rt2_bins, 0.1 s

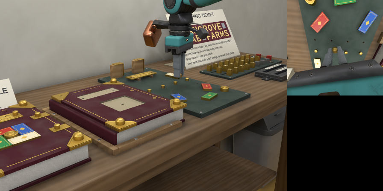R 721 -69 48, 0 -1 -100, -26 97 0, 17. Base. Camera 78 704 315, 68 -65 -32, -69 -72 -1

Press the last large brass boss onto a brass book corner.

0 133 149 131 128 128 128 255 128 128 128
